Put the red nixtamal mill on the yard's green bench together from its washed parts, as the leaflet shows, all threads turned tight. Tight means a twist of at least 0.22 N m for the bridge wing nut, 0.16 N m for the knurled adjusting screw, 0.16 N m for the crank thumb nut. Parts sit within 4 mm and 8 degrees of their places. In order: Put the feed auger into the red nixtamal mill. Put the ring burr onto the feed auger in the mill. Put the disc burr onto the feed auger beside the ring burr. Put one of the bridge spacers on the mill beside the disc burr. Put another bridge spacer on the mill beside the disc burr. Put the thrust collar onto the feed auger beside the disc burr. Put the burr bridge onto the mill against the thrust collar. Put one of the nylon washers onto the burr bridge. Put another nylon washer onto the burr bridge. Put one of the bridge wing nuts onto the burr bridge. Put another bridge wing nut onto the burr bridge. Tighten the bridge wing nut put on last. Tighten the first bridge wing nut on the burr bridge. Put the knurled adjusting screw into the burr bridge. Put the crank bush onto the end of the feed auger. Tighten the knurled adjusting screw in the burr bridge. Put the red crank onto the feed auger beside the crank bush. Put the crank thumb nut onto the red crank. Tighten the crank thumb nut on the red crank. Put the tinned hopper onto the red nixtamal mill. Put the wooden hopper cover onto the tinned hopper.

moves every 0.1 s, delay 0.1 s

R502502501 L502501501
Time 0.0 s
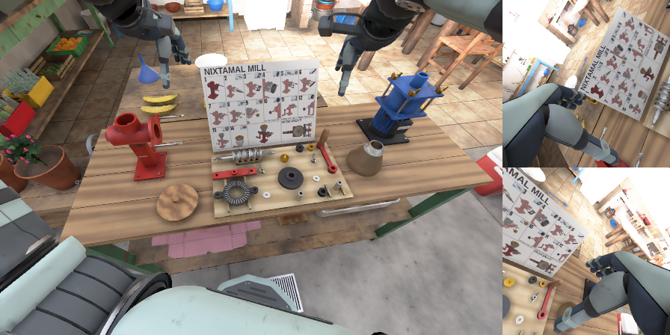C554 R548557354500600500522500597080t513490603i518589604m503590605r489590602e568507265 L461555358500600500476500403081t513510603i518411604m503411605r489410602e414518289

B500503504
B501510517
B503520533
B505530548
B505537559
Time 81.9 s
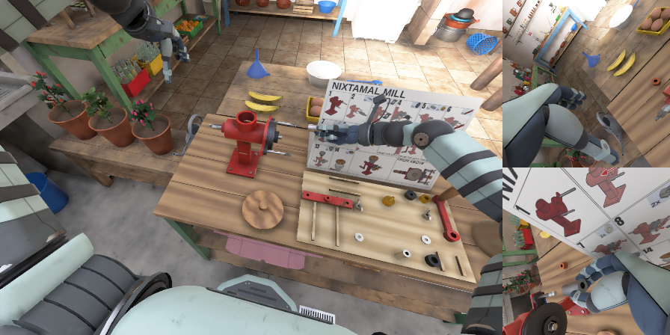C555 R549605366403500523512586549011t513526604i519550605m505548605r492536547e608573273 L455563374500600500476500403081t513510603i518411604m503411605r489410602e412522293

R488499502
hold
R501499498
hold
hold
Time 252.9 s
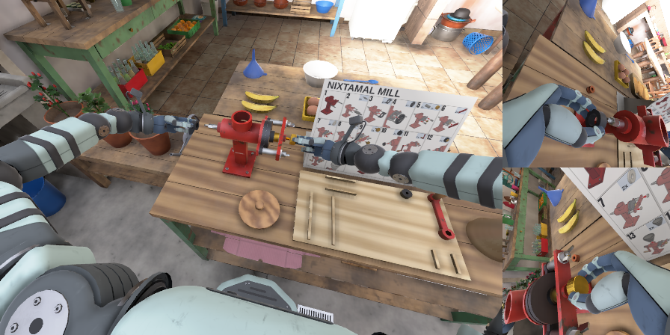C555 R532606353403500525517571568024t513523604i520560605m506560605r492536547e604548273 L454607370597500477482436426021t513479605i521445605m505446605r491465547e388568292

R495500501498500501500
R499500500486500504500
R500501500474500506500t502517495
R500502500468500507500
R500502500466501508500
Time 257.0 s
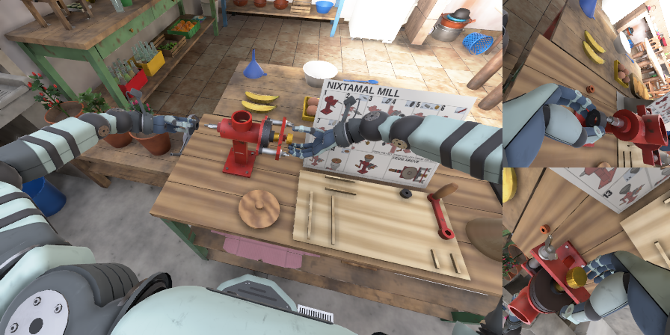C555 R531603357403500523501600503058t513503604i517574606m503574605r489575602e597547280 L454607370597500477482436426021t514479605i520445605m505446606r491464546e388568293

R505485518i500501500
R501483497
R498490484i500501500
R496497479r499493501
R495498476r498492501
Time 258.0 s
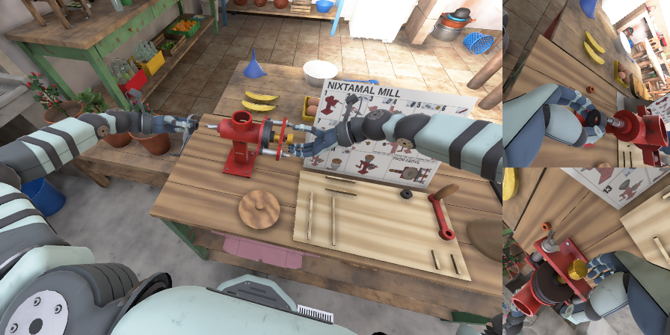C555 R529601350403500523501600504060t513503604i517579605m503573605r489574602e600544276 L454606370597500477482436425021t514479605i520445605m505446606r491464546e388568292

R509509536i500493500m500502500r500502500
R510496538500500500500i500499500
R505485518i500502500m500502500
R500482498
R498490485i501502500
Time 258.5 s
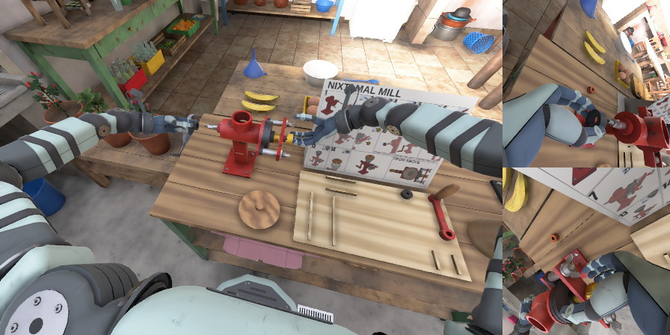C555 R532600362403500523501600503059t513503604i517574605m503575605r490579602e595548281 L454607370597500477482435426021t514479605i520445605m505446606r491464546e388568291

R496497479r499494500 Lt500482495
R494498476i500501500r498492501
R492498474m498496500r498491501
R492496474m498491500r499493501
R493500480i498495501m498488500r500497500
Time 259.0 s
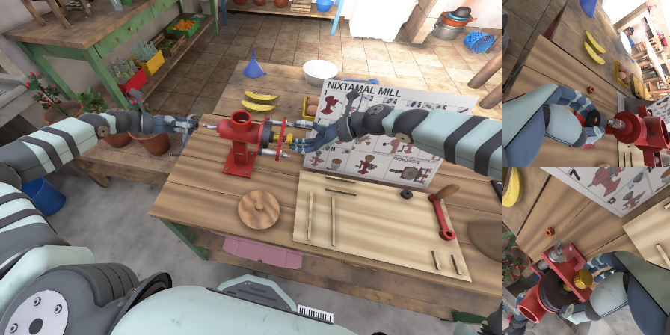C555 R530599352403501523502600504067t513503604i520583604m504583605r489575602e598544276 L454607370597500477482435426021t513479605i520445605m505446606r491464546e387568291

R495510491i497490502m498491500r500501500
R500514511i498488502m499499500r500503500
R508508536i500494500m500502500
R509496538i501499500
R505485518i501502500
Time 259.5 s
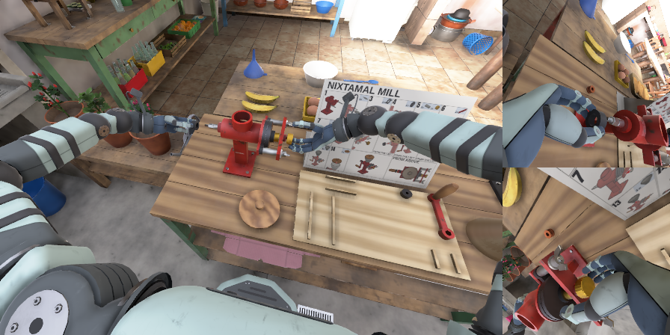C555 R531603360403500523501600503058t513503604i517573606m503574605r489576602e597547280 L454607370597500477482435426021t513479605i520445605m505446606r491464546e388568292

R501483497m500501500
R498490484i500502500
R496496479r499494500
R495498477r498492501
R494497475r498491501
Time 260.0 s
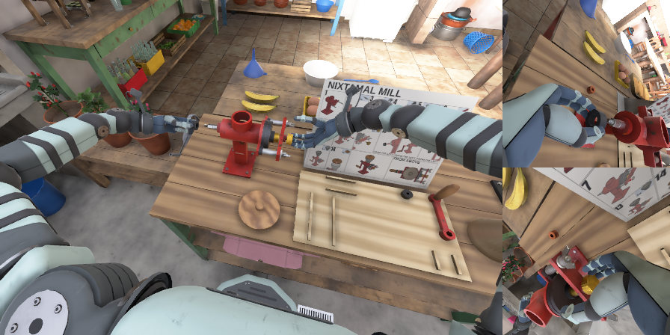C555 R530599356403500523501600504064t513503604i518576606m506584605r490582601e598545277 L454607370597500477482435426021t513479605i520445605m505446606r491464546e387568291

R494495475m498490500r499491501
R495500480i498494500m498488500r500496500
R499509491i497488501m499492500r501500500
R504513511i498488501m500499500
R509508535i499492500m501502500r500502500
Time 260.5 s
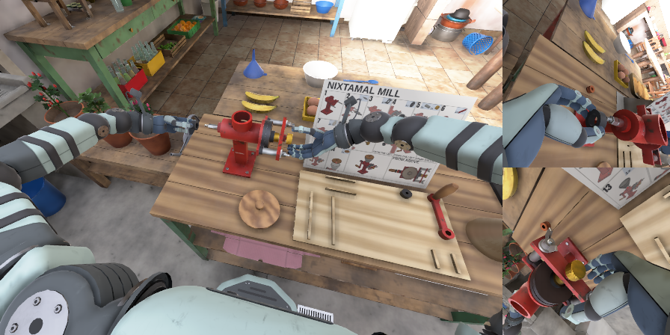C555 R529602352403500523501600504058t513503604i517575605m503573605r490575602e599545278 L454606370597500477482436425021t513479605i520445605m505446606r491464546e388568293

R509497538i500498500m501503500
R504486519i500502500
R500483498i501503500
R498490484i501503500
R496496479r499494501
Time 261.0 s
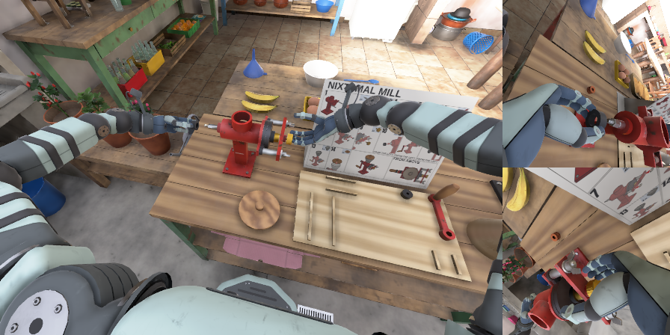C555 R531599360403500523501600504059t513503604i518575605m504575605r492584601e596546280 L454607370597500477482435426021t513479605i520445605m505446606r491464546e388568291

R495498476r498492501
R494496475r498491501
R494495475m498491500r499490501
R495500480i498494501m498488500r499496500
R498509491i497488502m498491500r500501500
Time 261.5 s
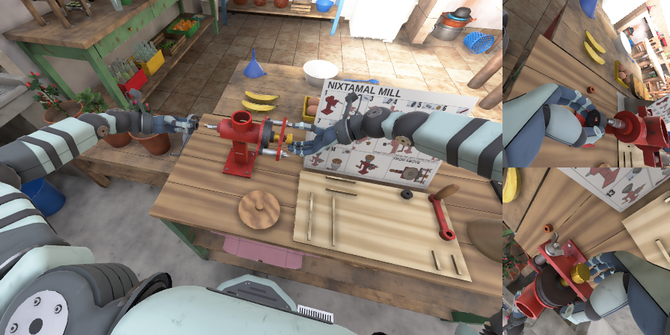C555 R529599350403500523501600504066t513503604i520586604m504577605r489574602e600543275 L454607370597500477482435426021t513479605i520445605m505446606r491464546e387568291

R500514499i497487502m499499500
R501510501i498491500m500502500
Ri500499500
Ri501503500
Ri501504500
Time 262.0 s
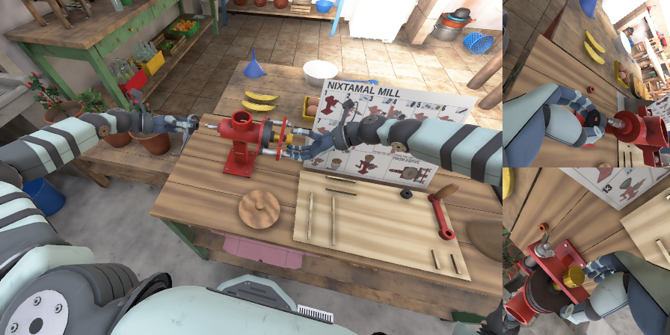C555 R529604350403500523501600504058t513503604i517572605m503575605r489576602e600545276 L454607370597500477482435426021t513479605i520445605m505446606r491464546e388568292

hold
R501499501
R504499513
R506498524
R507498526
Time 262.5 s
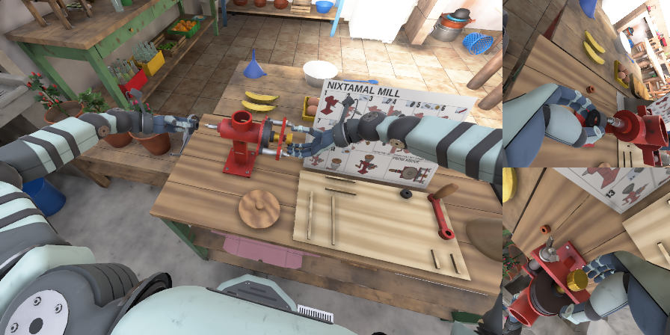C555 R530603355403500523501600504059t513503604i517575605m503575605r489576602e599546278 L454607370597500477482436426021t513479605i520445605m505446606r491464546e388568293

R506497521
R503489511
R501482501
R499487490 Lt502483495i499509497m499508496
R497494482
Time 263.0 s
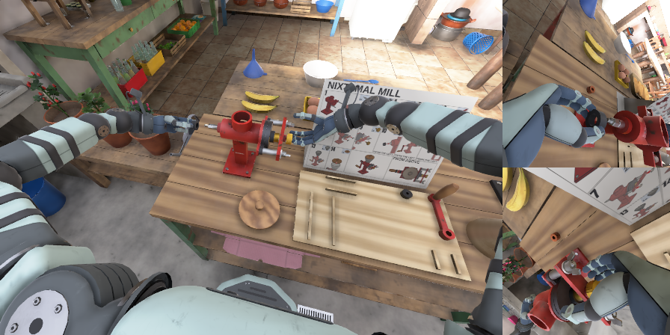C555 R531599362403500523501600504059t513503604i517575605m503575605r490582602e595548281 L454607370597500477482435426021t513479605i520445605m505446606r491464546e388568292

R495498477
R494497475r498491501
R493496474m498494500r498490501
R493496477m498489500r499493500
R496504485i497491501m498489500r500499500
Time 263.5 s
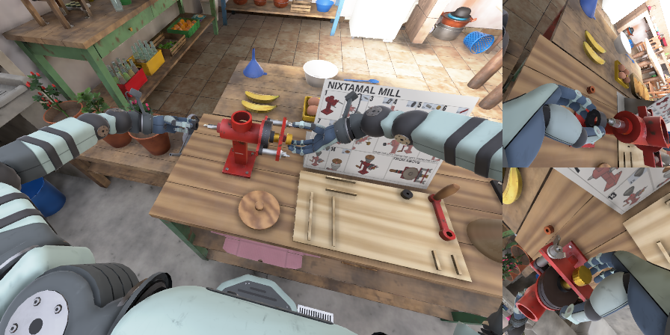C555 R529599351403500523501600504066t513503604i520585604m504580605r489575602e599544275 L454607370597500477482435426021t513479605i521445605m504446605r491464546e387568291

R500513499i497487502m499496500r501502500
R506512524i499489501m500501500
R510503541i500496500
R507491530i501500500m500502500
R503483507i501503500
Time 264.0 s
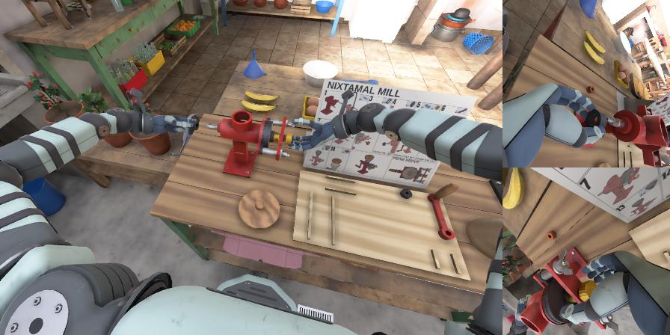C555 R531602362403500522500600503058t513503604i517573605m503575605r490576602e595549282 L454607370597500477482435426021t513479605i521445605m504446605r491464546e388568292

R500485489
R497493481i500502500
R495498477r498493501
R494497475
R493496474m498493500r498490501
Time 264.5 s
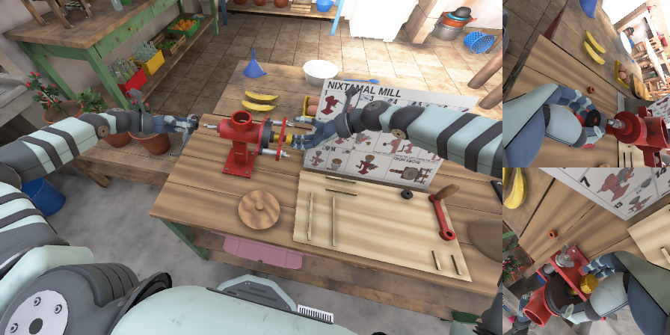C555 R530599356403500523501600504064t513503604i518576605m506583605r491582602e597545278 L454607370597500477482435426021t513479605i521445605m504446605r491464546e387568291

R494496476m498489500r498492500
R497504485i497491501m499489500r499498500
R500513498i498487501m500497500r500502500
R504513518i499489501m500501500
R508504531i500496500 Lt500482495m500507498
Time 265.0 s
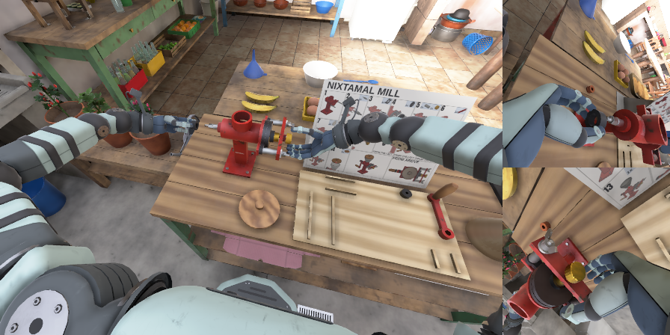C555 R529602352403500523501600504058t513503604i517574605m503573605r489575602e600545277 L454606370597500477482436426021t513479605i521445605m504446605r491464546e388568293

R506491522i500501500m500502500
R502482504
R498485487i500503500
R496492478r501495500
R494495474m498493500
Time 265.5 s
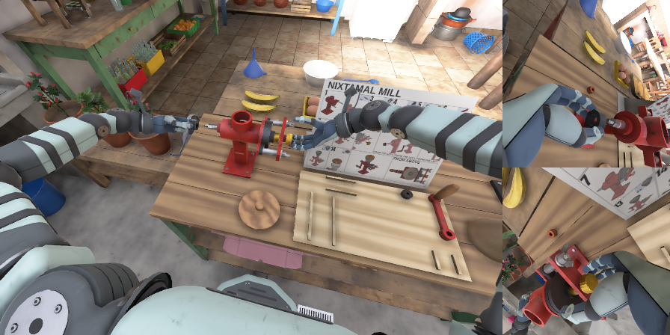C555 R530599356403500523501600504064t513503604i517575605m505584605r489582602e597545278 L454607370597500477482435426021t512479604i521445605m504445606r491464546e388568291

R494497476m498489500r500494500
R496504485i498491501m499489500r500499500
R499513495i498487502m500496500 Lt503483495
R501513500i499489501m500501500
Ri500496500
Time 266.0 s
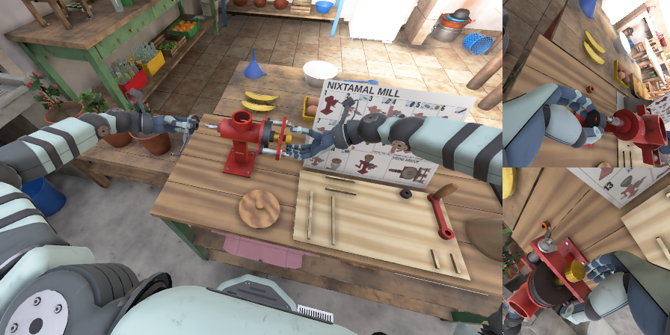C555 R528603351403500523501600504058t513503604i517575605m503573605r490576602e600545277 L454606370597500477482436426021t512479604i521445605m504446606r491464546e388568293

Ri500501500
Ri500503500
Ri500503500
hold
R501500500506500499500t500503500i500496500m500496500r500496500
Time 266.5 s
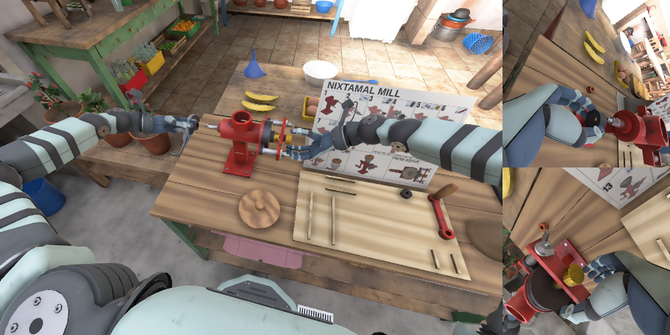C555 R528603350403500523501600504059t513503604i517575605m503575605r490576602e600545277 L454607370597500477482436426021t513479604i521445605m504446606r491464546e388568292

R501501502517500496500t500505500i500495500m500495500r500494500
R501501503530500493500t500505500i500495500m500495500
R500502504540500491500t500505500i500496500m500496500r500496500
R500502505543500490500t500501500i500499500m501500500r500496500
R501502505541500491500t500506500i500496500m500499500r500496500
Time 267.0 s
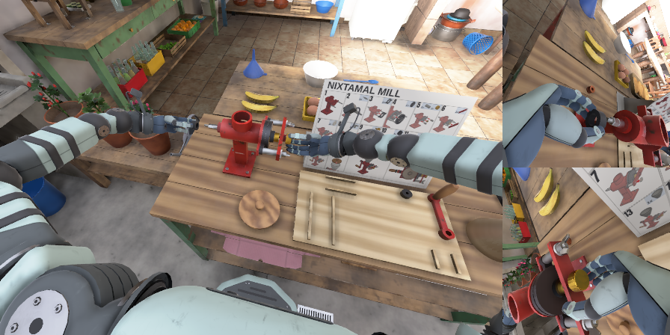C555 R528604353403500522513581557048t513509605i517570605m503569605r490568602e602546275 L454607370597500477482436426021t513479604i521445605m504446606r491464546e388568292

R501502504535500492500t501514499i500492500m500496500r500500501
R501501502526500494500t501518497i500489499m500494499r500501500
R501501500516500496500t500497500i500501500m500499500r500501500
Rt499490501
Rt499488501m500503501
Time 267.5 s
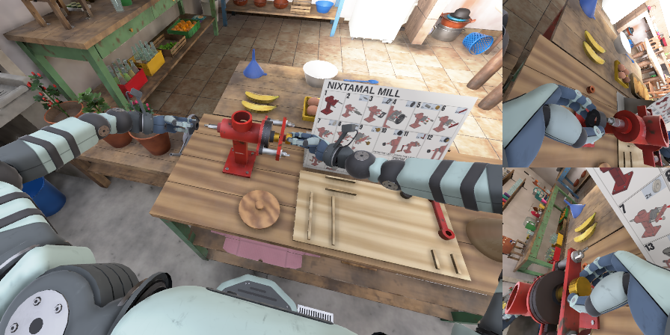C555 R528605355403501523520550584038t513515604i517566605m503566605r490568602e604553276 L454607370597500477482436426021t513479604i521445605m504446606r491464546e388568292

Rt499495500
Rt500499500
R500499499
hold
R499499498501501501500t500504500i500497500m500496500r500497500
Rt500505500i500495500m500495500r500495500
R501499499500500500500t500505500m500495500r500495500
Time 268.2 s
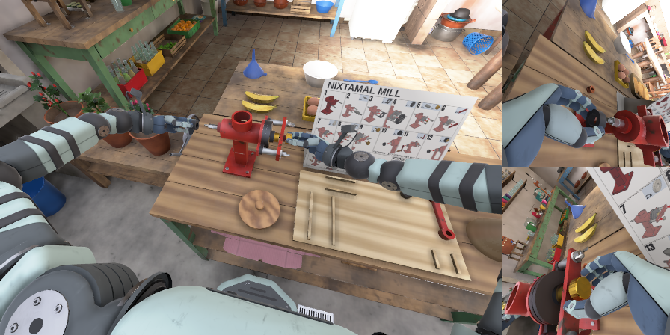C555 R528605355403500524520550584041t513512605i517566605m503566605r490566602e604553276 L454607370597500477482436426021t513479604i521445605m504446606r491464546e388568292

R501499499t500504500i500495500m500495500r500495500
Rt500504500i500495500m500495500r500495500
Rt500504500i500495500m500495500r500495500
Rt500504500m500500499r500495500
Rt500504500i501500500r500495500
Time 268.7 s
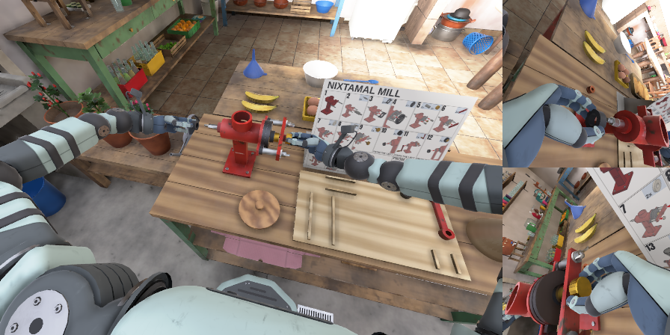C555 R528605355403500524520550584028t513519605i517559606m503560606r490558602e603553276 L454607370597500477482435426021t513479604i521445605m504446606r491464546e388568292

Rt500502500m500501500r500495500
Rt501510497i500492498m500495499r500497500 Li498510497m500508496
Rt502521493i499484496m500490498
Rt503529488i499479493m500487496
hold
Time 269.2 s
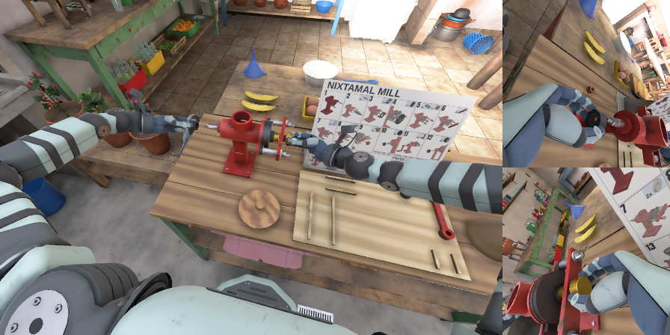C555 R528605355403500523520550584023t513523604i518558605m503560605r490553602e604553276 L454607370597500477482436426021t513479604i520445605m504446605r491464546e388568292

Rt503529488i499480493m501488496r500499500
hold
hold
R500500499477500506500
R500500499457500511500
R500500499467501507500
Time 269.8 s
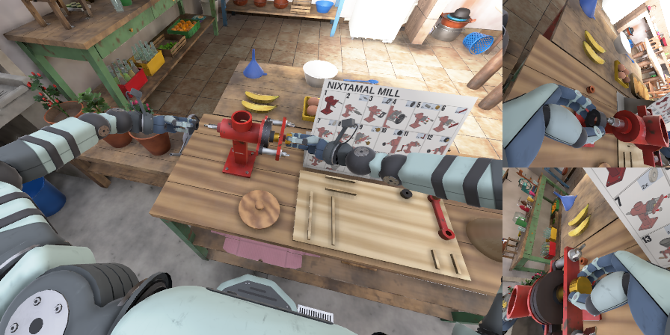C555 R528605355403499523516569571023t513523604i519557605m503559605r490552602e603551276 L454607370597500477482435426021t513479604i520445605m504446605r491464546e388568292

hold
R500499498498500501500
hold
hold
R500500498477500505500
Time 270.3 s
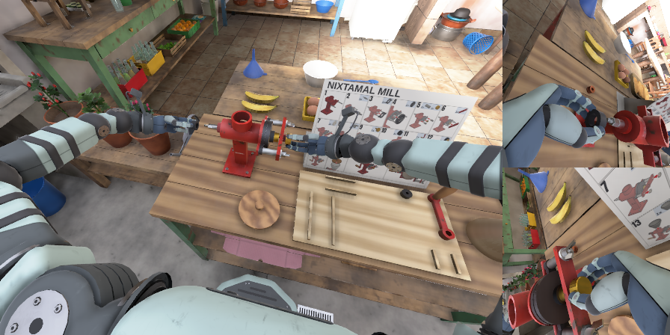C555 R528605355403500524513582555023t513523604i519557605m503559605r490552602e601547276 L454607370597500477482435426021t513479604i520445605m504446605r491464546e388568292

R500500498457500510500
R500500498468500507500
hold
Lt500483495m501507498
R500499497500500501500
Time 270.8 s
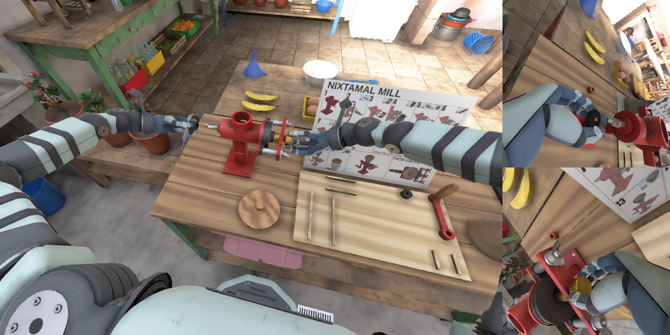C555 R528606355403500524505598517023t514523604i519557605m503559605r490552602e598546278 L454607370597500477482435426021t513479604i520445605m505446605r491464546e388568292

hold
hold
R500500498478499505500
R500500498458500510500
R500500497468500508500
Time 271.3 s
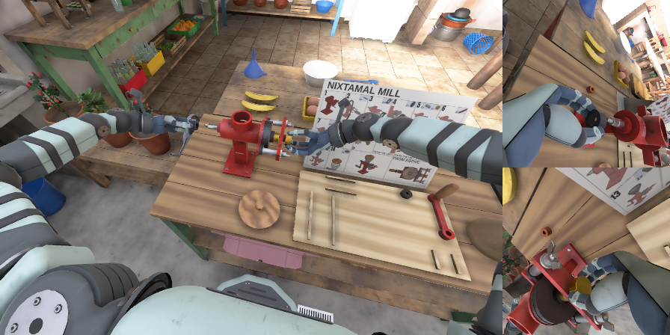C555 R528606355403500524499600494023t514523604i519557605m503559605r490552602e597548280 L454607370597500477482436426021t512479604i521445605m506445606r491464546e388568292

R500499497488500503500 Lt503483495m499509496
hold
hold
Rt501522492i498485495m501491497
Rt500508498i499495499m500497499
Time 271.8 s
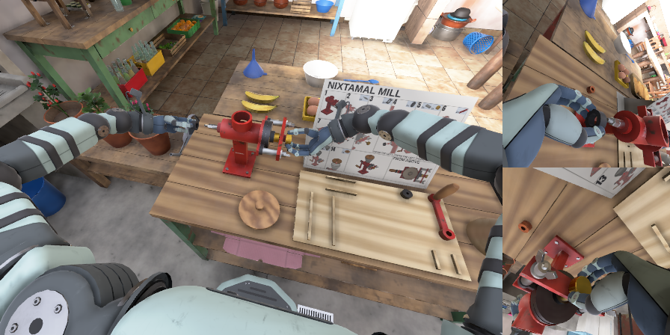C555 R528606355403501524494597474023t514523604i519557605m503559605r490552602e595552283 L454607370597500477482435426021t513479604i521445605m505446605r491464546e388568292

Rt499500500i500501500m500501500
Rt500499500r500501500
Rm500501500r500502500
Rt499500500i500500499m500501500r500502500
Rt499498500i500502500m500503500r500504500
Rt499492500i500506500m500506500r500509500 Lm500507497
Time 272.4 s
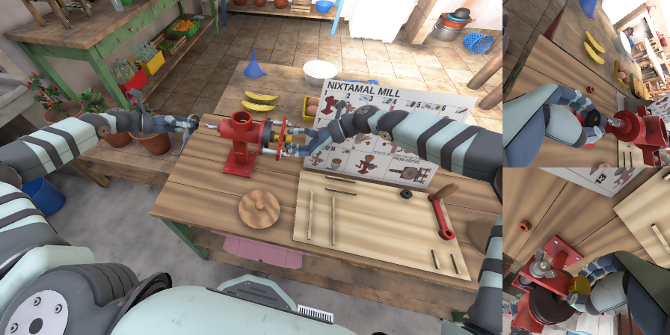C555 R528606355403500524494597475028t514520605i519560605m503561605r490554602e595552283 L454607370597500477482436426021t513479604i521445605m505446605r491464546e388568292

Rt499489500i499510500m500508500r500511500
Rt499493500i499507500r500511500
Ri499502500m500502500
Ri499499500m500499500r500503500
hold
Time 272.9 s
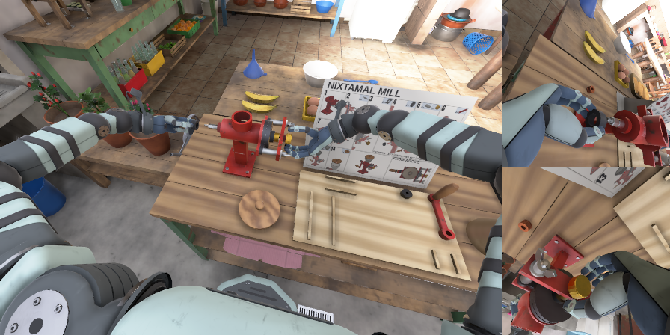C555 R528606355403500524494597475045t513511605i518568605m503568605r490568602e595552283 L454607370597500477482436426021t513479604i521445605m505446605r491464546e388568292

hold
R501499498511500498500
R501499498523500495500
R501499498534500492500
R501499498541499490500
R501498498545499490500
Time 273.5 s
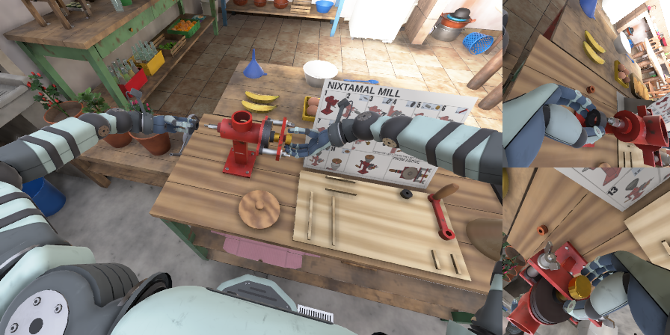C555 R528606355403500524501600506045t513510605i518568605m503568605r490568602e598548279 L454607370597500477482436426021t513479604i521445605m505446605r491464546e388568292

R501498499545500490500
R502499499541501490500
R501500498536500491500
R501499498528500494500
R501499499520500496500
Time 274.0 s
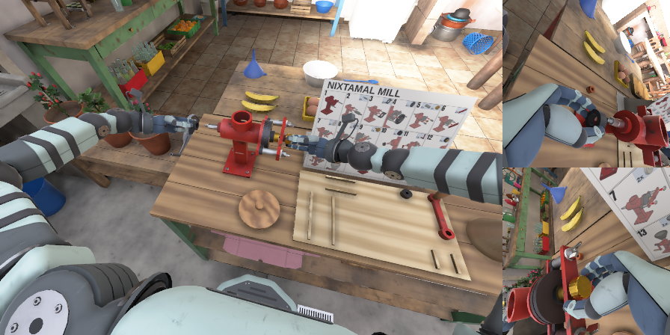C555 R528605355403500523518565574045t513510605i518568605m503568605r490568602e602549276 L454607370597500477482436426021t513479604i521445605m505446605r491464546e388568292

R501499499511500498500
hold
hold
hold
R500500498
R499500498499499500500t500502500i500498500m500498500r500498500
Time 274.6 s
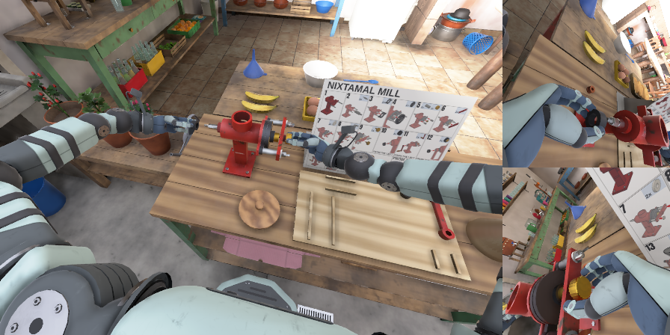C555 R528605355403500523520550584045t513510605i518568605m503568605r490568602e603553276 L454607370597500477482436426021t513479604i521445605m505446605r491464546e388568292

Rt500505500i500495500m500495500r500495500
Rt500505500i500495500m500495500r500495500
R501499499t500505500i500495500m500495500r500495500
Rt500504500i500495500m500495500r500495500
Rt500504500i500495500m500495500r500495500
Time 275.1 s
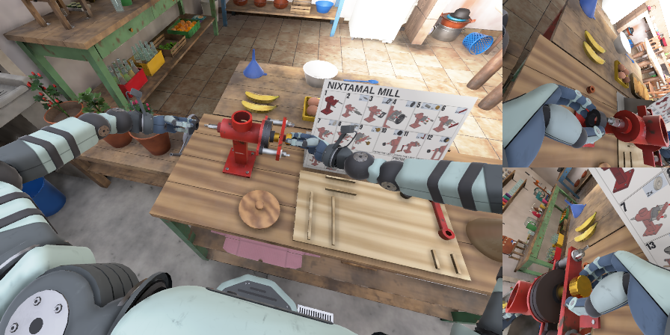C555 R528605354403500523520551584032t513517605i518561605m503561606r490561602e603553276 L454607370597500477482436426021t513479604i521445605m505446605r491464546e388568292

Rt499504500i500499500m500500499r500495500
Rt499504500r500495500
Rt500505500m500501500r500495500
Rt500505500r500495500
Rt500505499i500495499m500498500r500501500
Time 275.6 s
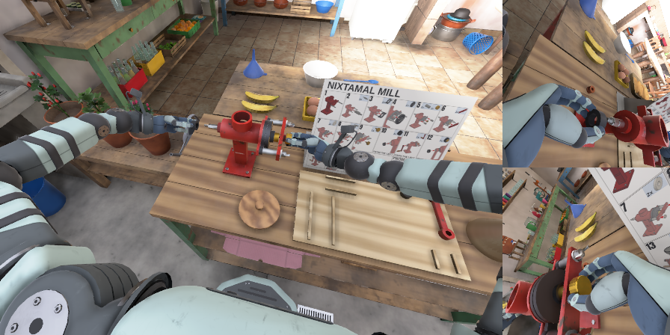C555 R528605354403500523519550584028t513521605i518561606m503562605r490554602e603553277 L454607370597500477482436426021t513479604i521445605m505446605r491464546e388568292

Rt501516495i500488497m500494498
Rt503527489i499482495m501491497
Rt503530487i499481494m501490497
Rt503530487i499480494m501490497r500499500
Rt503529487m500489497
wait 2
R500500500477500506500
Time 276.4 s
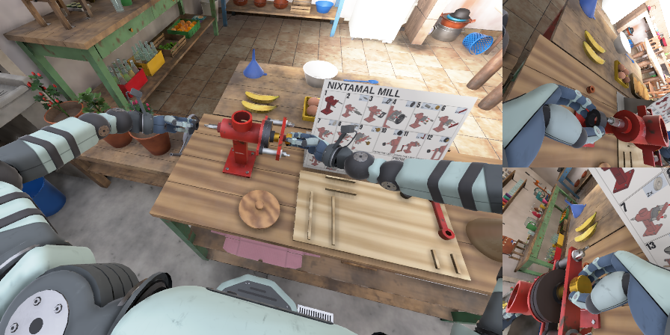C555 R528605354403500523519550584023t513524604i518559605m503560605r490554602e603553277 L454607370597500477482436426021t513479604i521445605m505446605r491464546e388568293

R500500500457500510500
R501500499467501507500
R501500499487501502500
hold
hold
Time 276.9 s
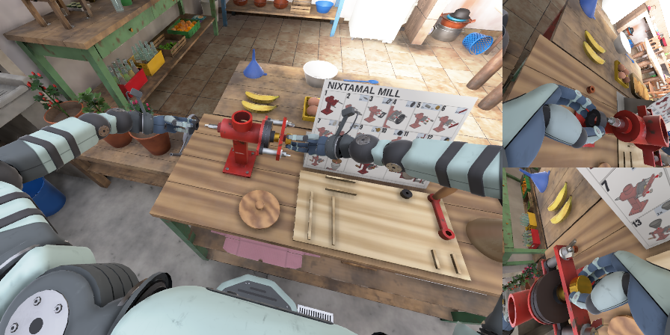C555 R528605355403500523513582556023t513524604i518559605m503560605r490554602e601547276 L454607370597500477482436426021t513479604i521445605m505446605r491464546e388568292

R500501499477500506500
R500501499457500511500
R500501498467500507500
R500501498488500502500
hold
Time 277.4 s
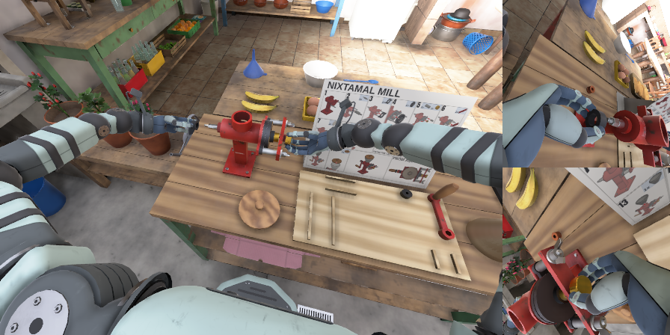C555 R528605355403500523504598517023t513523604i518559605m503560605r490554602e598546279 L454607370597500477482435426021t513479604i521445605m505446605r491464546e388568292

hold
R500501497477500506500
R500501497457500511500
R500501497468499508500
hold
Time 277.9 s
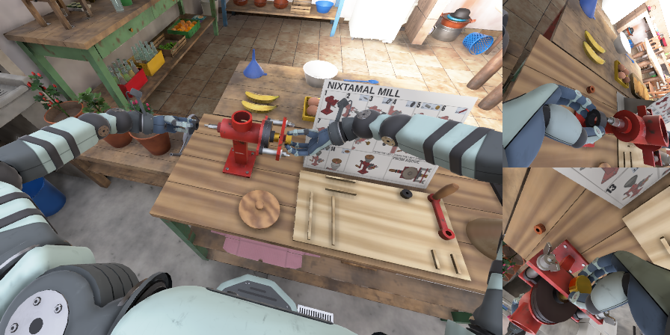C555 R528606355403500524496599484023t513523604i518559605m503559605r490554602e596550282 L454607370597500477482436426021t513479604i521445605m505446605r491464546e388568292

hold
R500500496500500500500 Lt500482495m500507498
hold
Rt502524491i499486496m501493497
Rt501508498i499495499m500497499
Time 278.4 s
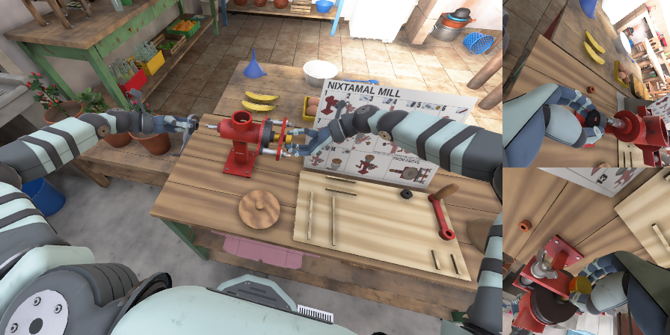C555 R528606355403500524494596474023t512523604i519558605m503559605r490554602e595552283 L454607370597500477482436426021t512479604i521445605m505445605r491464546e388568292

Rt500499500i500501500m500501500 Lt503483495
Rr500501500
Ri500501500m500501500r500502500
Rt500501500i500501500m500502500r500502500
Rt499499499i500503500m500504500r500504500
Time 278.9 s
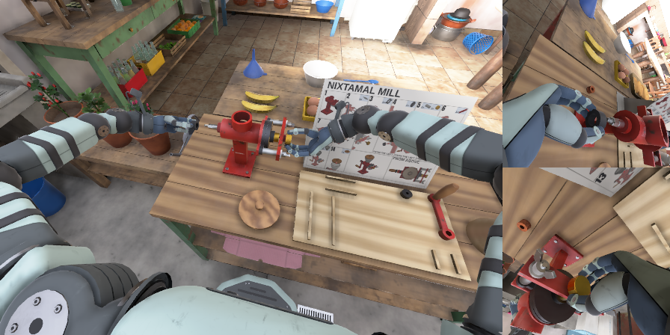C555 R528606355403500524494596474028t513520605i519560605m503560605r490556602e595552283 L454607370597500477482436426021t513479604i521445605m506445606r491464546e388568292

Rt499493499i499507500m500507500r500508500
Rt499489499i499508500m500508500r500511500
Rt500492500i499505500m500505500
Rt500497501i500501500m500501500
hold
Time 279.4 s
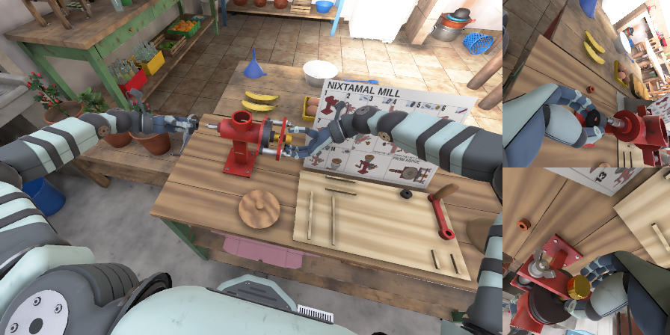C555 R528606355403500523494596474045t512511604i518568606m503569605r490566602e595552283 L454607370597500477482436426021t513479604i521445605m506445606r491464546e388568292

Rt500501500
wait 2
R501499499511500498500
R501499499523500495500
R501499498534500492500
R501498498542500490500
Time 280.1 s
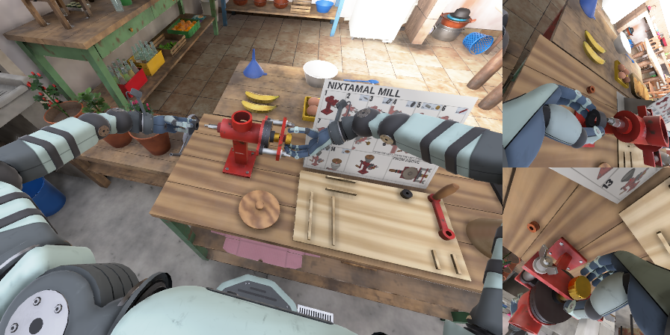C555 R528606355403499523499600497044t512511604i518568606m503568605r490568602e597548280 L454607370597500477482435426021t513479604i521445605m506445606r491464546e388568292

R501498498545500489500
R501498498544500490500
R501499498541500491500
R501500499537500491500
R501500499528500493500
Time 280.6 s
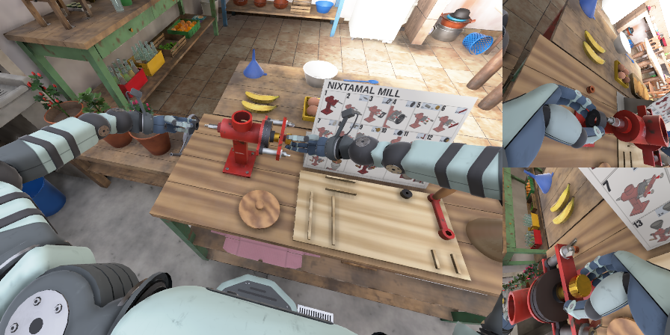C555 R528605354403500523516570569044t512511604i518568606m503568605r490568602e602549276 L454607370597500477482436426021t513479604i521445605m506445606r491464546e388568292

R501499499519500496500
R501499498510500498500
hold
hold
hold
